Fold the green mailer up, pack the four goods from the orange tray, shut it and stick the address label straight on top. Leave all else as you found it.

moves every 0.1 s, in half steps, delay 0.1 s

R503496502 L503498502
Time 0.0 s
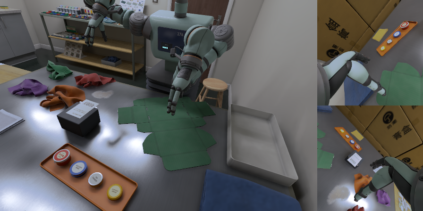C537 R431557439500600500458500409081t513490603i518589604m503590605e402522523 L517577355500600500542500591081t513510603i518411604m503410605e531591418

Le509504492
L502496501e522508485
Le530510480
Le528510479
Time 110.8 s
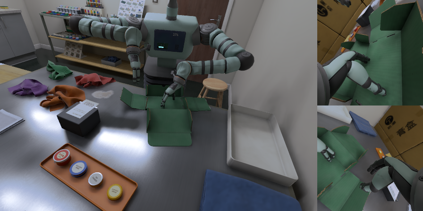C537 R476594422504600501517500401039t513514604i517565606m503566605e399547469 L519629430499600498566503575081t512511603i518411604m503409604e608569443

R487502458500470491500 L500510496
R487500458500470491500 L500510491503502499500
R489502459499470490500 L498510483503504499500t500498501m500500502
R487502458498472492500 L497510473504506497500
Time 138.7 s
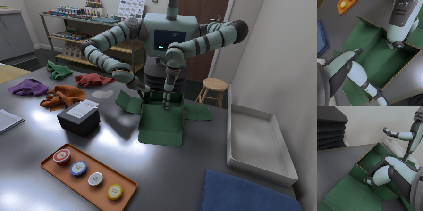C537 R487620422501597523600500499000t513532604i516541605m504543605e411573460 L516608419507585552511448584081t513531589i522376577m503364576e584535436

Li501512513m507513516
Li501513514
L506530515515502497500m508513516
L505538516498502499500
L505542516490500501500i499513514m506514516
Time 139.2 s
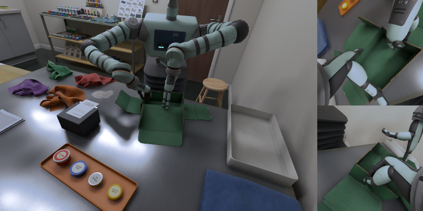C537 R487620422500597523600500499000t513532604i516541605m504543605e411573460 L516609419506589544511455589081t513531589i524377578m505365578e585534436

L504542514488500500500i498513514m505514516
L503542511486502501500i497512513m503514516
L502544508486502501500i495510511m502514516
L502542505484502500500i495506507m501514515
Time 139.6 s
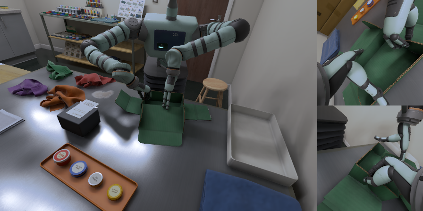C537 R487620422500597523600500499000t513532604i516541605m504543605e411573460 L516614419502598521512479597081t513531589i523379581m504369583e585534436

L501542503484500500500i495502502m500511512
L501536503493500501500i496498497m501506506
Li497495493m502500501
R499510502 Li500495493m504497496
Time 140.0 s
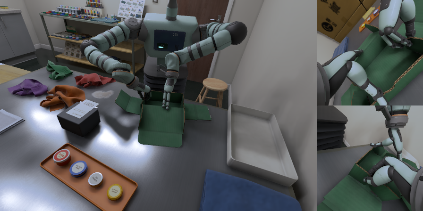C537 R487620422501597523600500499000t513532604i516541605m504543605e411573460 L515618418501600505512495599081t513532589i520376577m502368582e583537436

L504516505i502496493m505496494
Li504498496m507498496
Li506501501m507502503
Li506504506m506507510
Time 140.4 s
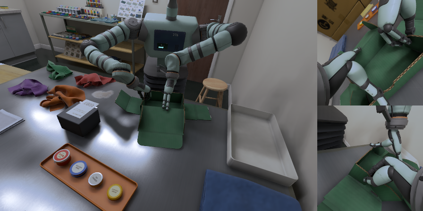C537 R487620422500597523600500499000t513532604i516541605m504543605e411573460 L515619418501600509512491599081t514532589i523372570m505362573e583537436

Li505507510m505510515
L501510507i502510514m503512517
L501514510503502499500
L500516512i496504506m496506509
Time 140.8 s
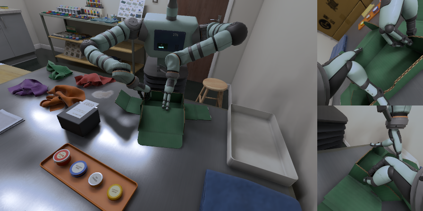C537 R487620422500597523600500499000t513532604i516541605m504543605e411573460 L516619418500600507511493599081t514532589i525375575m506366578e583537436

L501518514i495503504m495506508
L501518514508504498500i494502503m494507509
L504518514508502498500i495502503m495509511
L505518512i498502504m498511514
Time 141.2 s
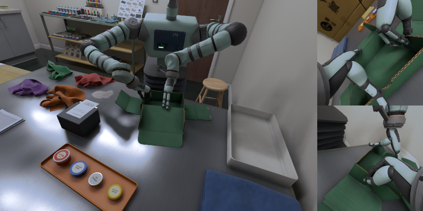C537 R486620422501597523600500499000t513532604i516541605m504543605e411573460 L515619420501600506513494599081t513532589i520374574m501365577e583537436

Li501504505m501513516
hold
L505516507507498499500
hold
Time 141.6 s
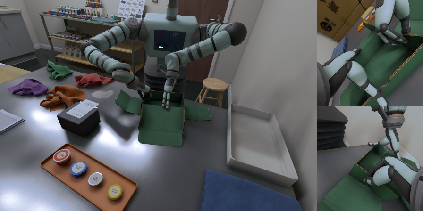C537 R486620422501597523600500499000t513532604i516541605m504543605e411573460 L515619420501600505513495599081t513532589i521374573m501365577e583537436

L504516505i501506509m502506508
R500498500 Li503508511m504508510
Li504509512m506511513
L503514504508500498500i505513515m506513516
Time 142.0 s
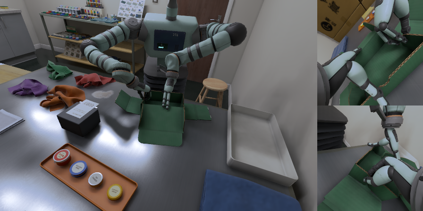C537 R486620422500597523600500499000t513532604i516541605m504543605e411572460 L515619420500600505512495599081t513532589i523374574m503365577e583537436

Lm506514516
R500498500 Li503513514
Li502513514m504514515
hold
hold
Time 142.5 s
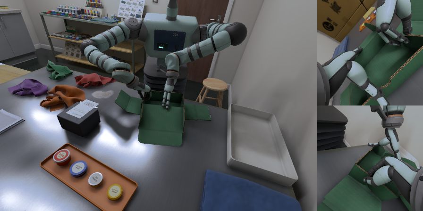C537 R486620422500597523600500499000t513531604i516542605m504544605e411572460 L515619420500600504511496599081t514532589i524376577m505367580e583537436

Rt501518493m500496498
Rt501509497i500494498m500498499
Rt500499500i500501500m500501500
hold
Rt500498500i500502500m500502500
Rt500499500i500505501m500502500
Rt500498500i499505500m500504500
Rt500491499i500515499m500510500
Rt500487499i501523497m500514500
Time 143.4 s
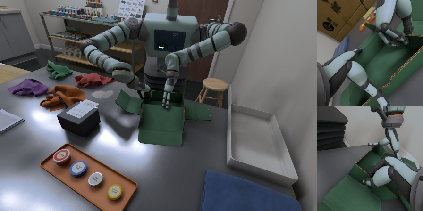C537 R486620422500597523600500499008t512527605i516546606m504548605e411572460 L515619420500600504511496599081t514532589i524376577m505367580e583537436

Rt500483500i501523498m500518500
Rt500485500i501518499m500516500
Rt500491500i501509501m500511500
Ri501503501
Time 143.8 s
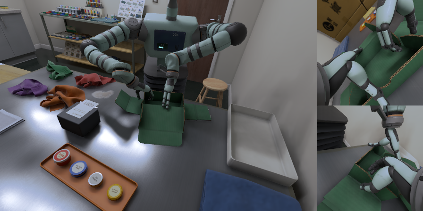C537 R486620422500597523600500499046t512510604i517569604m504568605e411572460 L515619420500600504511496599081t514532589i524376577m505367580e583537436

hold
hold
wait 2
R500488500
R499472502
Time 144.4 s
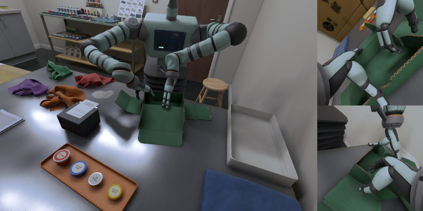C537 R486619422500597523600500499049t512508604i518570605m504569605e411572460 L515619420500600504511496599081t514532589i524376577m505367580e583537436

R492460502500504500500
R481452505497510501500
R464452507497520501500
R444460510497530501500
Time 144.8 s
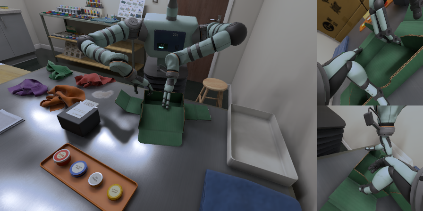C537 R482609423502598521600500491049t512508604i518570605m504569605e405565464 L515619420500600504511496599081t514532589i525376577m505367580e583537436

R434468511497536501500
R433470513497538501500
R434476511497538501500
R438480509498538499500
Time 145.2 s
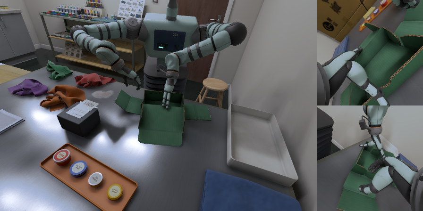C537 R467603426507598517593500463049t512508604i518570605m504569605e393557478 L515619420500600504511496599081t514532589i524376577m505367580e583537436

R441490506501536498500
R444500505503536495500
R448508503504536493500
R449512501504536493500
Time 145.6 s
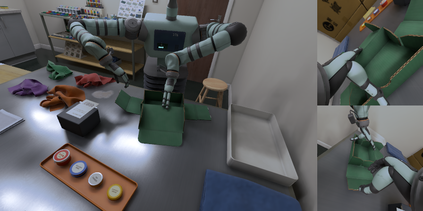C537 R455603427515598515578498438049t512508604i518570605m504569605e387551491 L515619420500600504511496599081t514532589i524376577m505367580e583537436

R451514502507536492500
R452516503507536492500
R458524502504536493500
R467536502504538493500
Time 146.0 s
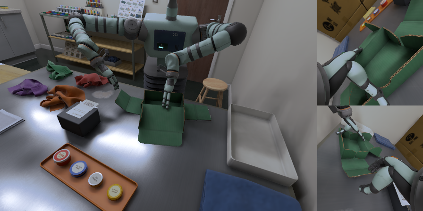C537 R446606427524596514561497421049t512508604i518570605m504569605e385548499 L515619420500600504511496599081t514532589i524376577m505367580e583537436

R486560501504534493500
R509584500504530493500
R515570502503520495500
R511528501
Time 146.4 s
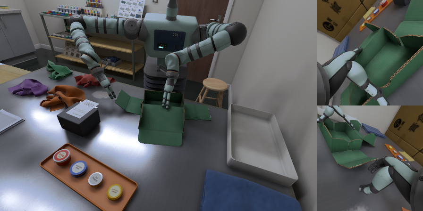C537 R444622427533594510538497408049t512508604i518570605m504569605e385552500 L515619420500600504511496599081t514532589i524376577m505367580e583537436

R504504500499502502500
hold
hold
hold
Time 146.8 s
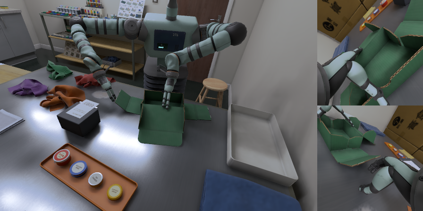C537 R445623427533594509537496407049t512508604i518570605m504569605e385553500 L515619420500600504511496599081t514532589i524376577m505367580e583537436

L503518506
L502516505514502496500
L503516504515502497500
L503516504i498504505m499505506
R500498500 Li496507508m497508510
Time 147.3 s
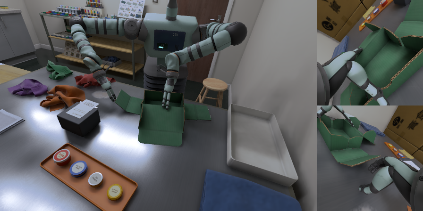C537 R445623427533594509537496407049t512508604i518570605m504569605e385553500 L515619420500600505511495599081t513532589i524376577m505367580e583537436

Li494510512m496510512
Li495511513m497510513
Li497513514m500513515
R507496499500498500500 Li500513514m502514516
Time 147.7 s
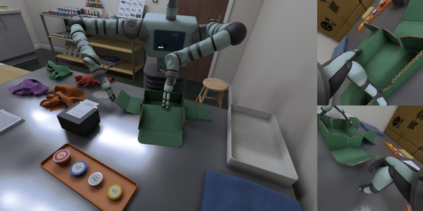C537 R444623427533594509537496407049t512508604i518570605m504569605e385553500 L515619420500600505513495599081t513532589i520376576m501366580e583537436

R529492498496488503500e504504484 L507516504513500498500i503513514m505514516
R550486496492478507500
R549480495486472508500
R535478495483468509500 L504518505515500497500
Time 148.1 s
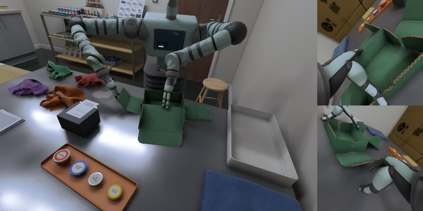C537 R452620426528596508551492414049t512508604i518570605m504569605e386554496 L515618419500600505512495599081t513532589i523377578m503368582e583537436

R525474491484468507500
R524472490484468505500
R524474490482466504500
R522474489482466504500
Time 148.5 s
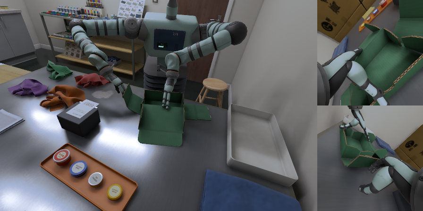C537 R457615424522598501571485431049t512508604i518569605m504569605e387556493 L515618419500600505512495599081t513532589i523377579m503368582e583537436

R525478489483468502500
R526480487482468499500
R527482485481466496500i501501500
R528484486482466495500i501502500
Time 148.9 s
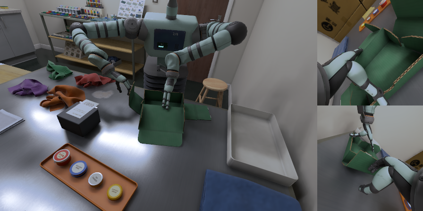C537 R463611421523597493586476455048t512508604i518569605m504569605e388561489 L515618419500600505512495599081t513532589i523377579m503368582e583537436

R530486487483468493500
R531488485483468493500
R535488483483468490500
R539490483481472489500
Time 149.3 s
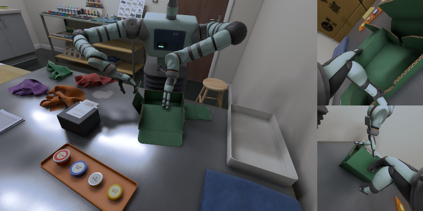C537 R469608418530595488592468478048t512508604i518569605m504569605e391567485 L515618419500600505512495599081t513532589i523377579m503368582e583537436

R545496486475484491500i500503500
R548502488469496490500i499503500e511536492
R547510490466506490500
R542520494469514494500
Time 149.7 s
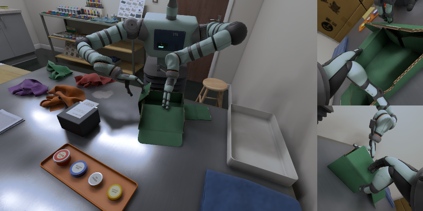C537 R479608415539588473591458495049t512508604i518571605m504569605e395575482 L515618419500600505512495599081t513532589i523377578m503368582e583537436

R537522496469516498500
R534524496470514504500
R531524499471514511500
R523522499472512517500i501500500
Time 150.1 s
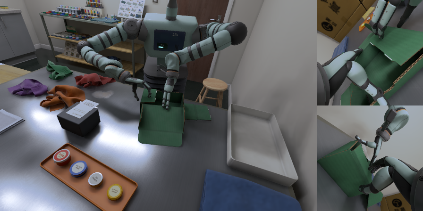C537 R487614413533578446591458494050t512508604i517572605m504569605e396581482 L515618419500600505512495599081t513532589i523377579m503368582e583537436

R513512498484506512500i501499500
R504504497494502506500i501498500
Ri501498501
hold
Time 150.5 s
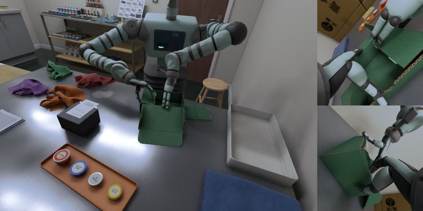C537 R488615413527575440593463495050t512508604i518571605m504569605e397584483 L515618419500600505512495599081t513532589i523377579m503368582e583537436

hold
Ri500498500
hold
hold
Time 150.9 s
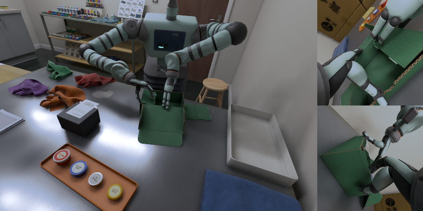C537 R488615413527575440593463495049t512508604i518570606m504569605e397584483 L515618419500600505512495599081t513532589i523377579m504368582e583537436

hold
Rt500501501i499500500
R501506498497502510500t500506500m500495500
R502512497494502519500
R502514497494502522500t501500500i500501500
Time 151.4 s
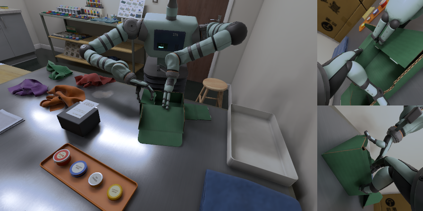C537 R488616413521575438595469495045t512511604i517571606m504566605e398586483 L515618419500600505512495599081t513532589i523377579m503368582e583537436

R501514498494504522500t501498500m500495500
R500514500495502520500
R497512501495502518500i501501500m500498500
R497510501495502513500t500508500i500496500
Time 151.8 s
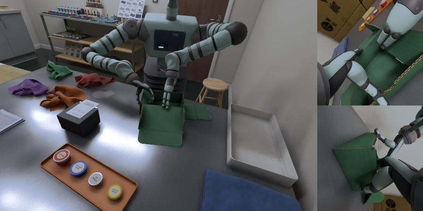C537 R488619413510575435598482495045t513510604i517572606m504563605e400588482 L515618419500600505512495599081t513532589i523377579m504368582e583537436

R496510500494500510500
R496512500494500510500
R496512500495502509500
R496510500494502506500t500505499i500495499m500496499
